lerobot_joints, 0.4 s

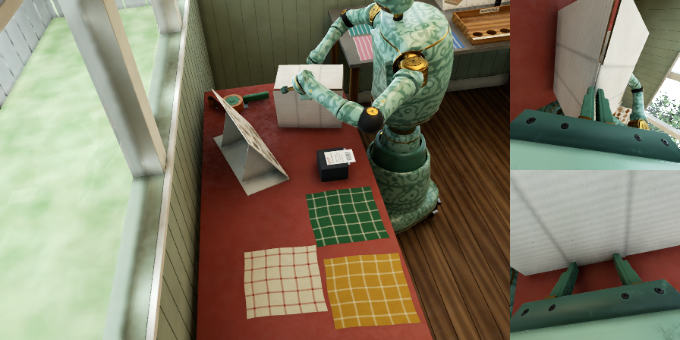R joints 44 63 -69 111 116 -37 -55, 408 -151 18, 16 80 -58, 98 -18 1, 64. L joints 93 53 -76 105 150 -80 59, 461 117 268, -13 -75 -65, -11 -64 76, 5. Torso joints 293. Base. Camera 607 1687 1353, 6 -72 -70, -99 3 -11
{"right_j1.pos": 44.1, "right_j2.pos": 62.6, "right_j3.pos": -68.8, "right_j4.pos": 111.5, "right_j5.pos": 116.3, "right_j6.pos": -36.7, "right_j7.pos": -55.1, "right_grip.pos": 58, "left_j1.pos": 93.2, "left_j2.pos": 53.3, "left_j3.pos": -76.3, "left_j4.pos": 104.6, "left_j5.pos": 149.7, "left_j6.pos": -79.7, "left_j7.pos": 59.2, "left_grip.pos": 4, "t1.pos": 292.7, "forward.pos": 0.0, "left.pos": 0.0, "turn_left.pos": 0.0}

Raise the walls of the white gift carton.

{"right_j1.pos": 44.2, "right_j2.pos": 61.9, "right_j3.pos": -69.1, "right_j4.pos": 111.2, "right_j5.pos": 115.7, "right_j6.pos": -36.5, "right_j7.pos": -54.6, "right_grip.pos": 58, "left_j1.pos": 96.5, "left_j2.pos": 50.0, "left_j3.pos": -79.7, "left_j4.pos": 105.4, "left_j5.pos": 146.9, "left_j6.pos": -79.0, "left_j7.pos": 62.9, "left_grip.pos": 7, "t1.pos": 293.2, "forward.pos": 0.3, "left.pos": -0.1, "turn_left.pos": 0.0}
